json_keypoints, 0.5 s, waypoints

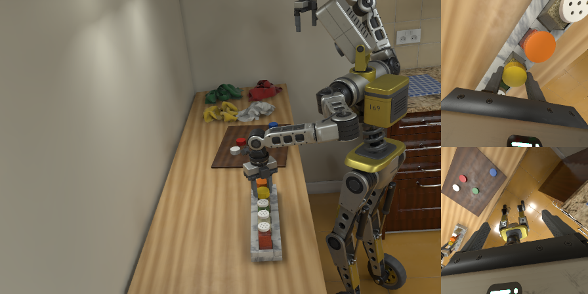R 391 -104 519, 0 0 -100, 0 -100 0, 110. L 67 617 118, -1 0 -100, -40 -92 0, 46. Base. Camera -858 1551 974, 69 -57 -45, -68 -72 -13
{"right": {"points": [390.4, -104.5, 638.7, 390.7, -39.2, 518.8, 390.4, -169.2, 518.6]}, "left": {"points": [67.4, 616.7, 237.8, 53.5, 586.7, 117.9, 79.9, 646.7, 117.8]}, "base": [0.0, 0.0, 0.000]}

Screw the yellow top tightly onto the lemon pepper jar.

{"right": {"points": [390.7, -103.8, 638.6, 391.0, -38.7, 518.7, 390.7, -168.7, 518.6]}, "left": {"points": [67.6, 616.9, 235.5, 39.8, 616.0, 115.5, 95.3, 616.3, 115.5]}}
